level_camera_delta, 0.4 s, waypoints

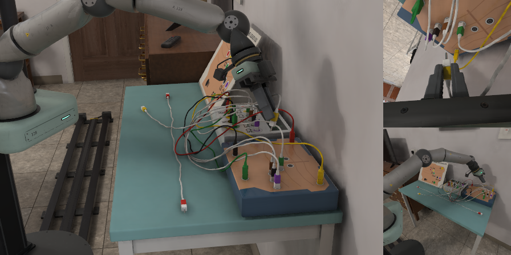R 167 384 963, 34 78 -52, 58 26 77, 11. Base. Camera 567, -1 39 92, 100 3 0

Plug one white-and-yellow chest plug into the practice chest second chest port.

R543543510510529472489 B500500500
